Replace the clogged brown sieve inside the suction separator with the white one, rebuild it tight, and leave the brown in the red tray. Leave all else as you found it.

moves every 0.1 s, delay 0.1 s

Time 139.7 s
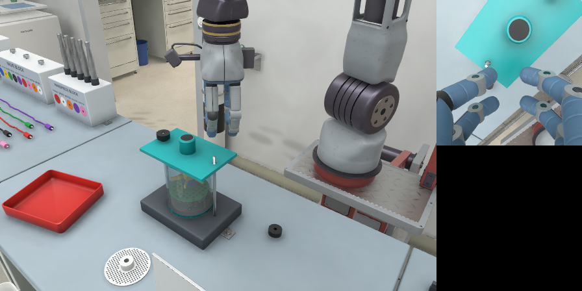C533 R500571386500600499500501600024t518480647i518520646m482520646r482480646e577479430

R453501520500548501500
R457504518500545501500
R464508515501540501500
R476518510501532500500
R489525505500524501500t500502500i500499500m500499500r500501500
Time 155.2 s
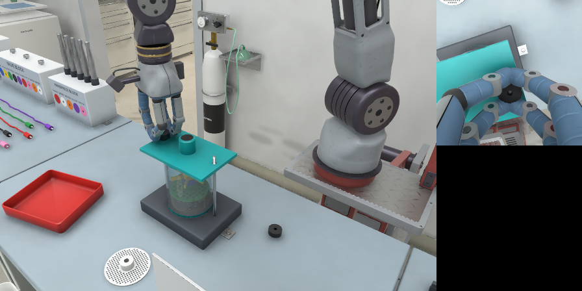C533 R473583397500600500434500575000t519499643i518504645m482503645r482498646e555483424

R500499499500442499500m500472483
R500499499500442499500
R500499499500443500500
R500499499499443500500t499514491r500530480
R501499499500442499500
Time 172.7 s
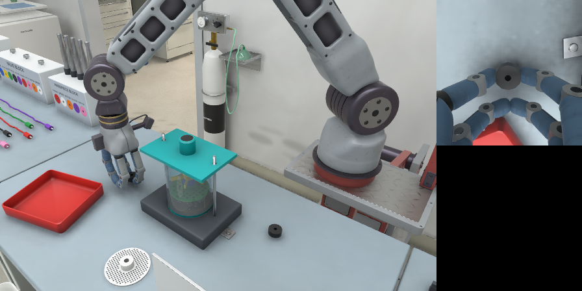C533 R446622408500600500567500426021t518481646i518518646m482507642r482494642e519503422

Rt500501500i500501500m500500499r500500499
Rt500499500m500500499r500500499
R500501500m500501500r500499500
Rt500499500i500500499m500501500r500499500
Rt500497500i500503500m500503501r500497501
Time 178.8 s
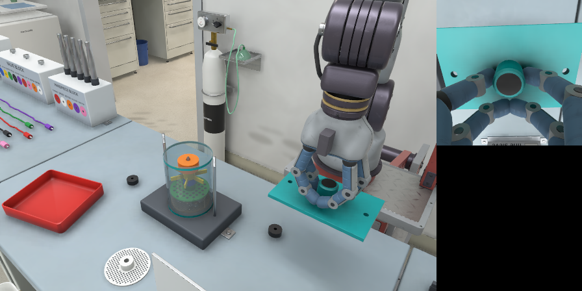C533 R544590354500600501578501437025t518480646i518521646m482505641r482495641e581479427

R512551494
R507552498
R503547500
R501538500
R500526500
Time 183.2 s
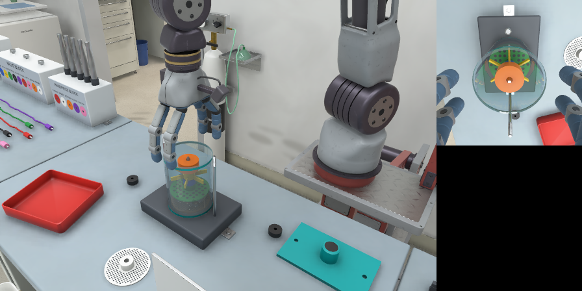C533 R486584386501600499438500422109t518438647i518563647m482563647r482437647e563481424

R501525499t500507500i500496500m500495500r500504500
R501515500500500500500t500510500i500492500m500492500r500508500
R500507500t500510500i500490500m500490500r500510500
Ri500489500m500489500r500511500
Rt500504500i500489500m500489500r500511500
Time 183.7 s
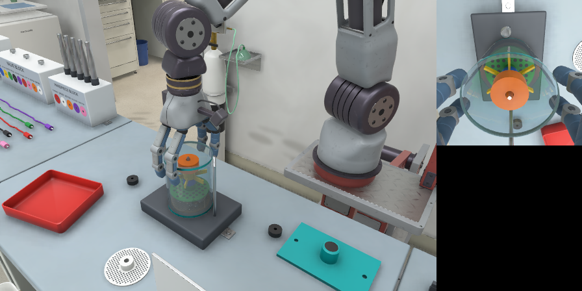C533 R486593386500600500437500422089t518449647i518554647m482554647r482446647e559482422

Rt500494500i500498500m500498500r500502500
Rt500501501i500492501m500490501r500509501
Rt500507501i500483500m500482500r500518500
Rt500512500i500480499m500479499r500522499
Rt500510500
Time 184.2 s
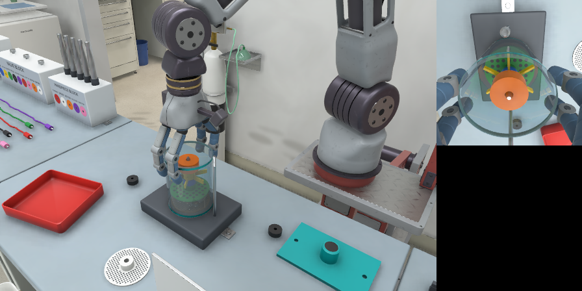C533 R486593386500600500437500422084t518449647i518548647m482549647r482448647e559483422

Rr500522499
hold
R500498500
R500493500
R500484500
R500472500
R500461500
R500454500
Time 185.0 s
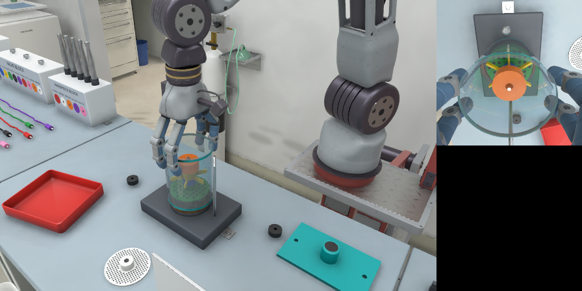C533 R486587386500600500437500422084t518449647i518548647m482549647r482449647e561482423

R500453500
R499453500
R500452499
R502450494
R506452487
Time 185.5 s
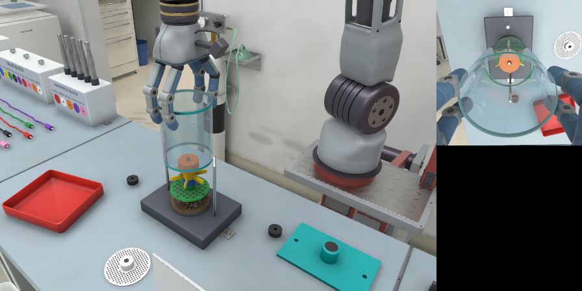C533 R486562386500600500437500422084t518449647i518548647m482549647r482449647e569480427

R511466477
R516483468
R519503460
R522517456
R523526455
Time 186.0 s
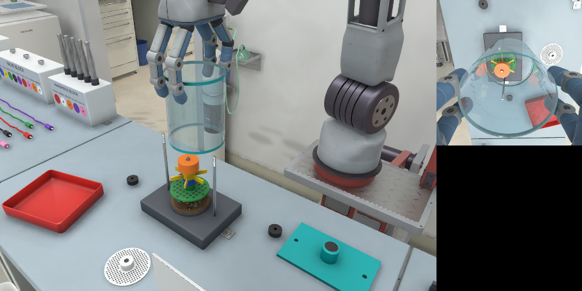C533 R493548373500600500437500422084t518449647i518548647m482549647r482449647e571480425

R522528456
R522530457499500500500
R522530456
R522530456
R522531457
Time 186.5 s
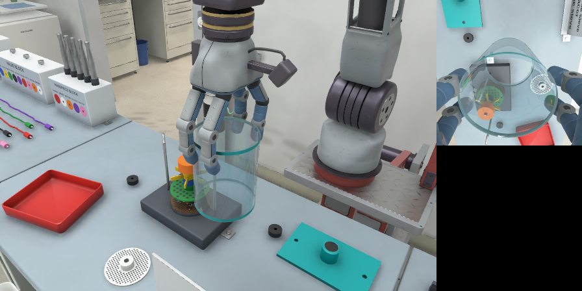C533 R505563350500600500437500422084t518449647i518548647m482549647r482449647e568481416

R521532459
R519535462
R516542468
R513547476
R507546486
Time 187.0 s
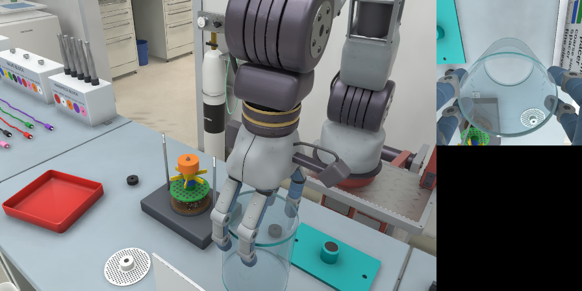C533 R515582329500600501437501422084t518449647i518548647m482549647r482449647e564486402

R504541494
R501529498
R500517499t500507501i500486500m500485500r500517500
R500507500t500502500i500495500m500495500r500506500
Rt500499500i500501500m500501500r500499500
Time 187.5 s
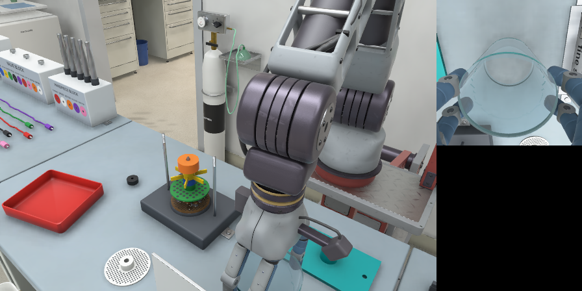C533 R517600325500600500437500422084t518449647i518548647m482549647r482448647e560490394

hold
Rt500499500i500501500m500501500r500499500
Rt500499500
Rt500497500i500503500m500503500r500497500
Rt500494500i500508500m500508500r500493500
Rt500492500i500512500m500511500r500490500
Rt500493500m500509500
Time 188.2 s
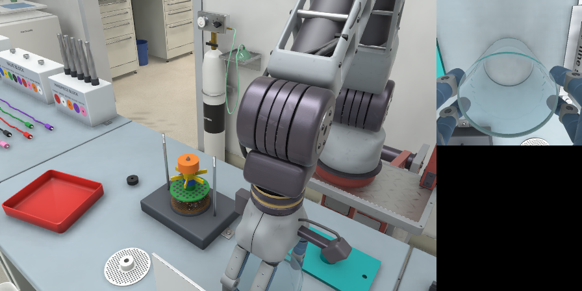C533 R517601325500600500437500422093t518444647i518553647m482554647r482444647e560490393

Rt500496499r500497499
Ri500502499r500500499
Rr500501500
hold
hold
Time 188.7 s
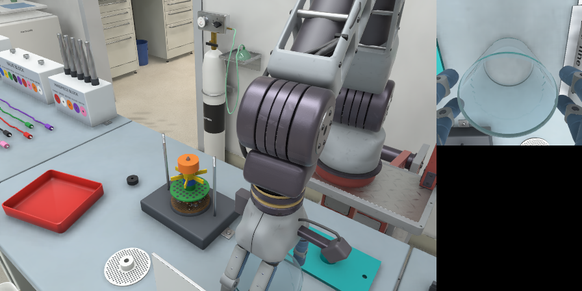C533 R517601325500600500437500422109t518437646i518563647m482562647r482437646e560490393

hold
R500493500t500504500i500496500m500498499r500504500
R500483501t500508500i500493500m500495499r500507500
R499469502t500510500i500490500m500492499r500510500
R497459506t500509500i500489500m500490500r500511500
R492458517t500507500i500488500m500489500r500511500
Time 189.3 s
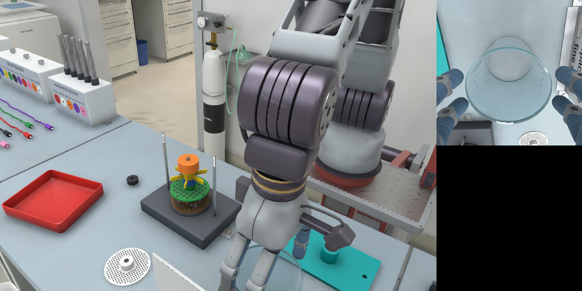C533 R517594326500600500437500422096t518445646i518556646m482557646r482444647e561488396

R486465531t500505500i500488500m500489500r500512500
R481476542t500505500i500488500m500489500r500512500
R479485549t500506500i500489500m500489500r500512500
R478490552t500507500i500495500m500490500r500505500
R477490553501503500500t500508500i500495500m500495500r500505500
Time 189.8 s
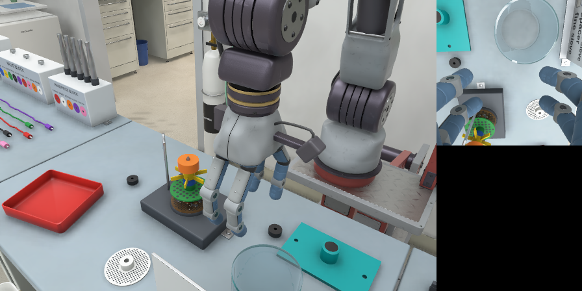C533 R510578342500600500437500422069t518454646i518539646m482541646r482461647e565483411

R478490550501518500500t500504500m500496500
R480490548500534501500t500505500
R480491546500545501500t500505500r500501500
R480492546501549500500t500501500i500498500r500502500
R480498545501550500500t500505500i500491499m500491499r500508499
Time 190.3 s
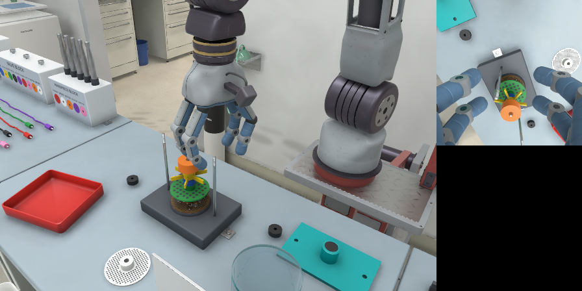C533 R498573369500600499411499455055t518464646i518534646m482535646r482466647e569480423

R482505543501550501500t500501500i500500501m500499500r500499500
R485521535501550500500i500502500r500498500
R489534526500547500500
R494541515500538501500
R498539506501527501500t500502500i500498500m500498500r500502500
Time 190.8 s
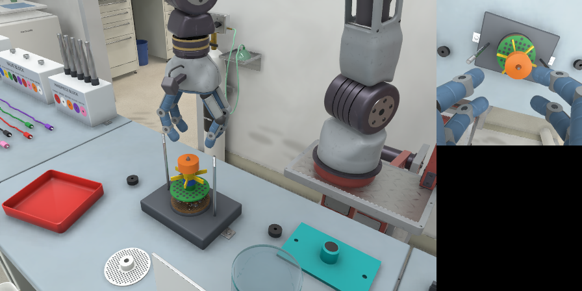C533 R490580388501600500409501542052t518466646i518533647m482533646r482467646e567480426

R500530500501514500500t500505500i500494500m500495500r500505500
R501518500t500508500i500491500m500491500r500509500
R501508500t500510500i500494500m500494500r500510500
Rt500505500i500501500m500496500r500505500
Rt500501500i500499500r500501500
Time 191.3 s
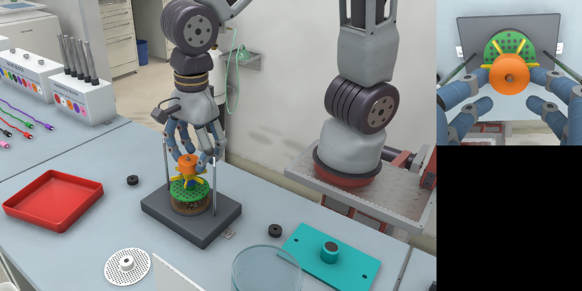C533 R489593390500600500423500563039t518473647i518528647m482526646r482474646e562482424

Rt500505498i500489497m500492498r500507498
Rt500511496i500479494m500483495r500516495
Rt500516494i500474491m500478492r500521492
R500498500i500475492m500485494
R499492500t500517495i500474492m500491497r500509497
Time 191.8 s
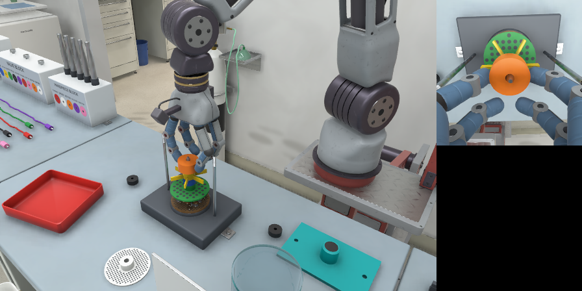C533 R489593390500600500422500563037t518475646i518527646m482511642r482489642e562482424

R499485500
R500474499
R500465498
R499459493t500516495i500477492m500498499r500502499
R498461487t500512497i500482495m500502501r500498501
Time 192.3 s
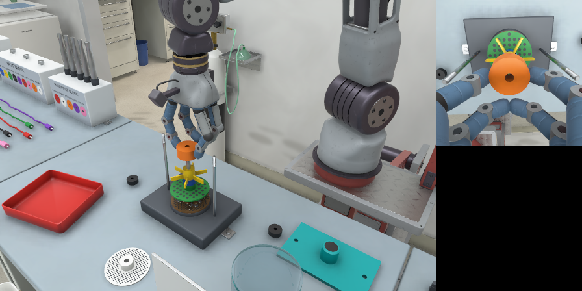C533 R489583390500600500422500563036t518475646i518527646m482506641r482494641e566480426

R498477477500500500500t500510497i500485496m500505502r500495502
R498497469t500509498i500487497m500507503r500493503
R497519463t500508498i500489497m500507502r500493502
R497533460m500504501r500496501
R498541459t500509498i500488497m500501500r500499500
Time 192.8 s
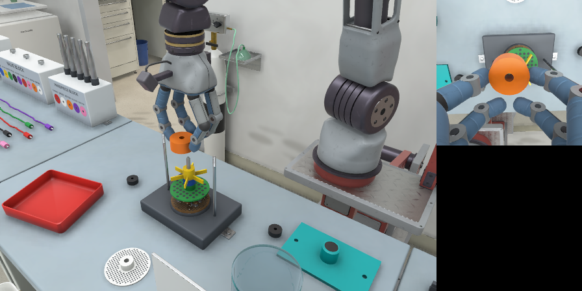C533 R488575377500600500422500563037t518474647i518527647m482513644r482488644e564481422

R498543461t500512497i500483496m500496499r500504499
R498545464t500514496i500480494m500492497r500508497
R498547467t500516495i500477493m500491496r500509496
R498550473i500477492m500493497r500507497
R499552480t500515495i500478493m500498499r500502499
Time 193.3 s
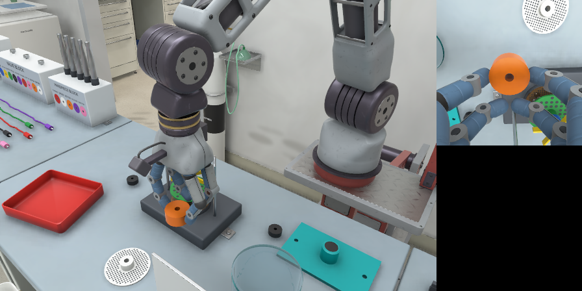C533 R487598357500600501422500563036t518474647i518527647m482508641r482492641e550488407

R500549488t500513496i500481494m500501501r500499501
R500542494t500512496i500482495m500502501r500498501
R500530498i500483495m500503501r500497501
R500518500t500509498i500488497m500502501r500498501
R500507500t500503499i500496499m500499500r500501500
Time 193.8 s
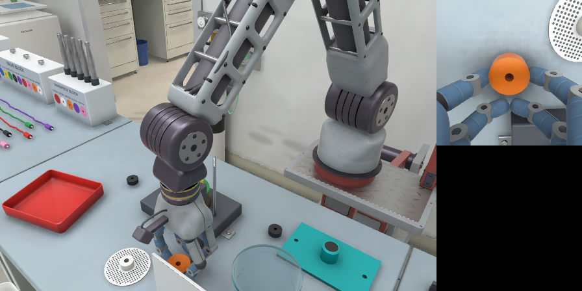C533 R486622351500600501422500563036t518474647i518527647m482509642r482492642e540497396

Rt500499500i500501500
Rm500499499r500501499
Rt500499500m500501500r500499500
Rt500499500i500501500m500502500r500498500
Rt500497500i500503500m500504500r500496500
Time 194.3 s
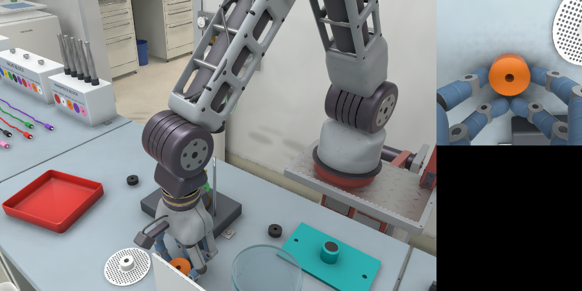C533 R486623351500600500422500563040t518473647i518529647m482508642r482492642e539497396

Rt500493500i500507500m500512502r500488502
Rt500492500i500508500m500520504r500480504
Rt500495500i500505500m500519504r500481504
Rt500499500i500501500m500514503r500486503
Rt500501500i500499500
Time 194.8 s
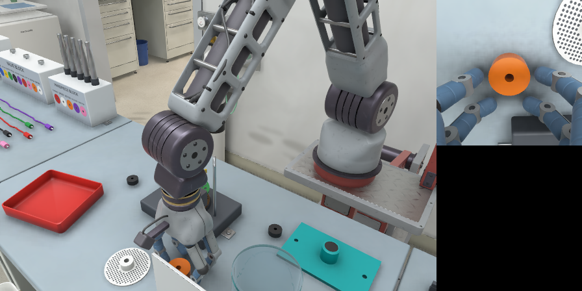C533 R486623351500600500422500563055t518465647i518536647m482526645r482474645e539497396

Ri500498500r500496501
Rt500501500m500502500r500498500
hold
hold
R500494500t500504500i500496500m500496500r500504500
R500485500t500505500i500495500m500495500r500505500
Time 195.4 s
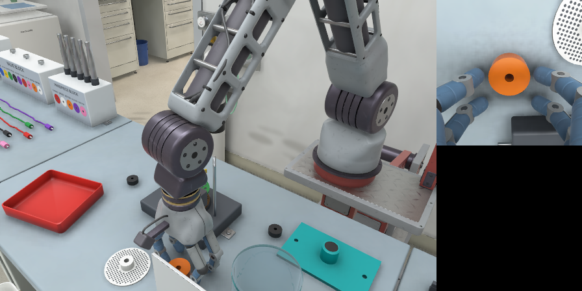C533 R486623351500600500422500563052t518466647i518534647m482534647r482467647e539497396

R500470500t500505500i500495500m500495500r500505500
R500458500t500506500i500495500m500495500r500505500
R500450502t500503499i500497499m500497499r500503499
R500448506t500508498i500489497m500489497r500511497
R500448514t500501500i500498500m500498500r500502500
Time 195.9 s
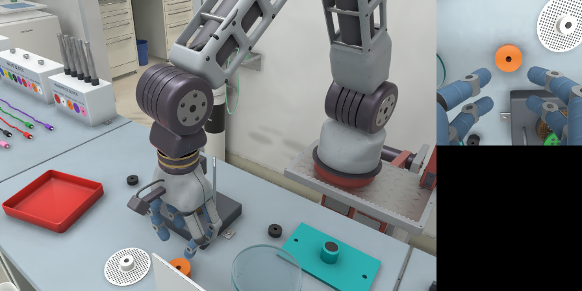C533 R487604351500600500422500563038t518474646i518527646m482527646r482474646e546492401

R501450522t500505499i500493499m500494499r500506499
R502457532t500498501i500503502m500503502r500496502
R503465540i500502501m500503501r500497501
R503474547
R503482550
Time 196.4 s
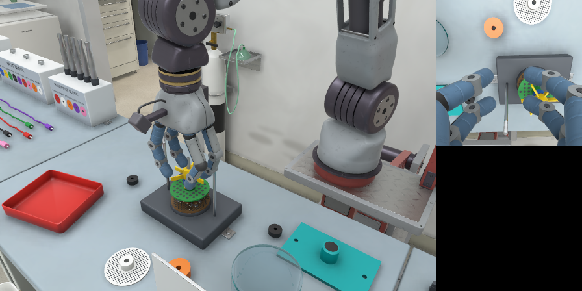C533 R488581367500600500422500563033t518475646i518524647m482524646r482476647e558484415

R503492550i500501500
R503502545
R503517532
R502531519
R501539508
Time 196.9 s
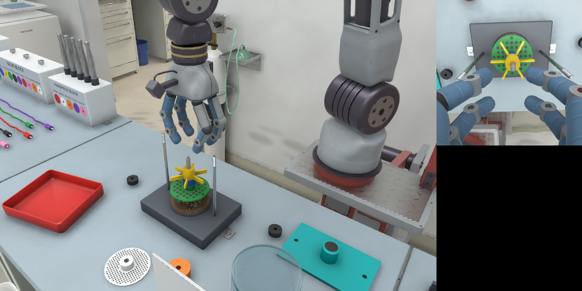C533 R489583389500600500422500563034t518475647i518525647m482525647r482475647e566480426

R500537503t500502500i500498500m500498500r500502500
R500527500t500505500i500494500m500495500r500505500
R500517500t500508500i500491500m500492500r500508500
Rt500505500i500495500m500495500r500505500
R500502500t500505500i500494500m500495500r500505500
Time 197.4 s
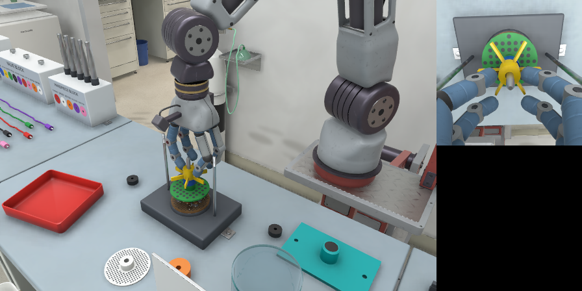C533 R489597390500600500422500563023t518481647i518520647m482520647r482480647e560482423

Rt500501500i500499500m500498500r500502500
Rt500506497i500490496m500492497r500508497
Rt500512495i500481492m500484493r500516493
Rt500516493i500476489m500479491r500521491
R500499500m500485493r500515493
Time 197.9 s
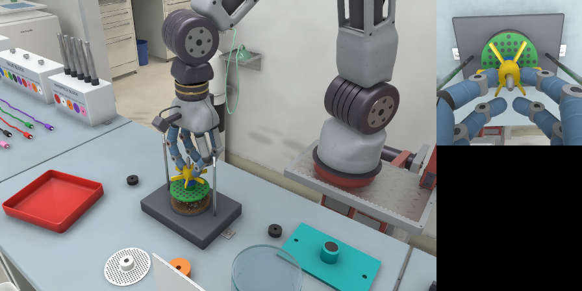C533 R489597390500600500422500563019t518483646i518518646m482508642r482493642e560482423

R500493500t500517494i500476490
R500485500m500490496
R500475500
R500468499
R501462498
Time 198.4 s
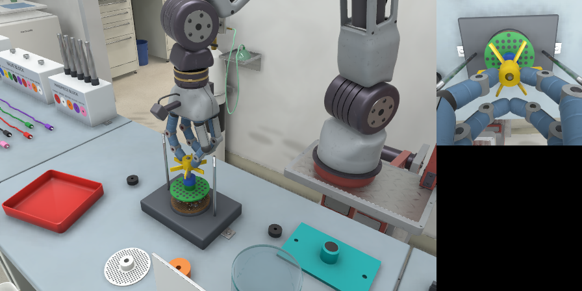C533 R489589390500600500422500563018t518484647i518518646m482506642r482494642e563481424

R504462494t500515494i500477491m500491496r500509497
R512466484t500514494i500478491m500492496r500508497
R520474472i500479492m500493497r500507497
R528485462t500513495i500480492m500494497
R532496457r500506497
